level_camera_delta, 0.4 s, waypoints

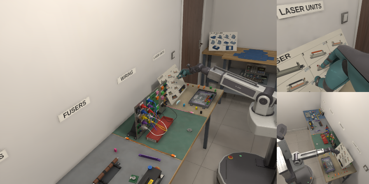R 337 868 1880, -73 68 -4, -6 0 100, 11, tips 15 27 122, 15 68 123, 6 36 87, -9 31 78, -18 32 70. Base. Camera 1964, -3 47 88, 100 6 0

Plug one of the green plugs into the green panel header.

R500500500500501500501t500500500i500500500m500500500r500500500l500501500 B502375501
